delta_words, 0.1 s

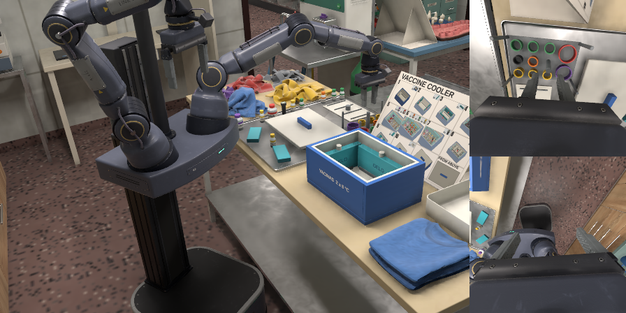R -152 379 1135, 0 100 0, -59 0 -81, 110. L 455 761 1745, 0 100 0, -92 0 -40, 35. Base. Camera 883, -5 48 88, 100 10 0

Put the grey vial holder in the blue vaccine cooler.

R right 0 tipaway 0 L left 1 up 1 near 2 B500500500
